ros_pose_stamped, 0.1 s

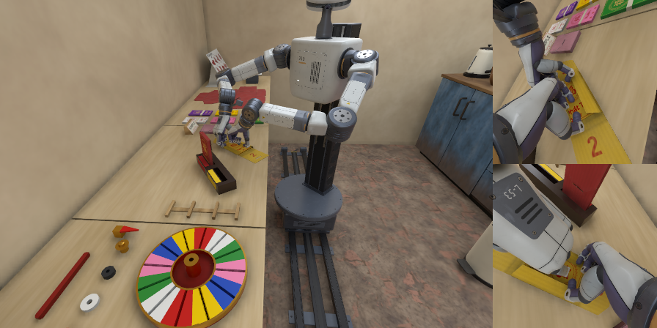R 529 -129 9, -24 22 -94, 97 8 -23, 20, tips 17 22 106, 17 71 107, 6 43 75, -10 40 66, -21 39 60. L 514 -54 17, 0 6 -100, -7 100 6, 12, tips 17 -28 106, 17 -66 107, 6 -44 74, -10 -40 66, -21 -39 60. Base. Camera 1094 689 525, -53 -65 -54, -76 65 -4
right_pose: {position: {x: 0.5293, y: -0.1286, z: 0.0088}, orientation: {x: -0.679, y: -0.715, z: 0.002, w: 0.166}}
right_gripper: {position: 0.0204}
right_thumb: {thumb_x: 0.0166, thumb_y: 0.0219, thumb_z: 0.1062}
right_index: {index_x: 0.0168, index_y: 0.0712, index_z: 0.1069}
right_middle: {middle_x: 0.0063, middle_y: 0.0434, middle_z: 0.0745}
right_ring: {ring_x: -0.0097, ring_y: 0.0399, ring_z: 0.0657}
right_little: {little_x: -0.0215, little_y: 0.0387, little_z: 0.0596}
left_pose: {position: {x: 0.5142, y: -0.0538, z: 0.0165}, orientation: {x: 0.034, y: -0.999, z: -0.030, w: 0.001}}
left_gripper: {position: 0.0120}
left_thumb: {thumb_x: 0.0173, thumb_y: -0.0278, thumb_z: 0.1059}
left_index: {index_x: 0.0175, index_y: -0.0661, index_z: 0.1074}
left_middle: {middle_x: 0.0063, middle_y: -0.0435, middle_z: 0.0742}
left_ring: {ring_x: -0.0097, ring_y: -0.0401, ring_z: 0.0659}
left_little: {little_x: -0.0209, little_y: -0.0389, little_z: 0.0595}
base: {forward: 0.0000, left: 0.0000, turn_left: 0.000}

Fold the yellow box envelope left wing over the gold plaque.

right_pose: {position: {x: 0.5277, y: -0.1294, z: 0.0040}, orientation: {x: -0.680, y: -0.714, z: 0.005, w: 0.169}}
right_gripper: {position: 0.0216}
right_thumb: {thumb_x: 0.0169, thumb_y: 0.0213, thumb_z: 0.1066}
right_index: {index_x: 0.0159, index_y: 0.0723, index_z: 0.1083}
right_middle: {middle_x: 0.0063, middle_y: 0.0434, middle_z: 0.0746}
right_ring: {ring_x: -0.0098, ring_y: 0.0399, ring_z: 0.0656}
right_little: {little_x: -0.0210, little_y: 0.0387, little_z: 0.0588}
left_pose: {position: {x: 0.5145, y: -0.0540, z: 0.0162}, orientation: {x: 0.035, y: -0.999, z: -0.030, w: 0.001}}
left_gripper: {position: 0.0123}
left_thumb: {thumb_x: 0.0173, thumb_y: -0.0276, thumb_z: 0.1060}
left_index: {index_x: 0.0175, index_y: -0.0665, index_z: 0.1075}
left_middle: {middle_x: 0.0063, middle_y: -0.0435, middle_z: 0.0744}
left_ring: {ring_x: -0.0098, ring_y: -0.0408, ring_z: 0.0654}
left_little: {little_x: -0.0213, little_y: -0.0389, little_z: 0.0589}
